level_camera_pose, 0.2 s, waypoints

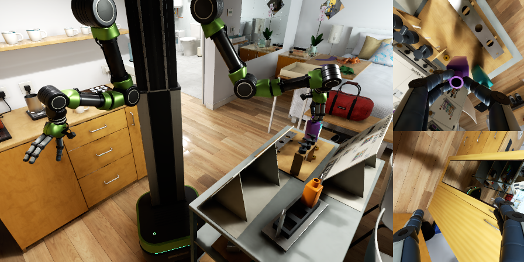R -573 546 685, -31 77 -56, -8 -61 -79, 126, tips 0 -75 146, 12 74 147, -12 74 147. L 570 535 977, 8 100 -5, 7 5 100, 13, tips 0 15 143, 12 -16 146, -12 -14 145. Base. Camera 744, 0 53 85, 100 0 0
R357636421469577444492439421126t500500500i500500500m500500500 L642634494508600495507505600013t500500500i500500500m500500500 B500500500

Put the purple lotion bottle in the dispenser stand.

L646617490535594495502505600000t500481491i500519492m500516493
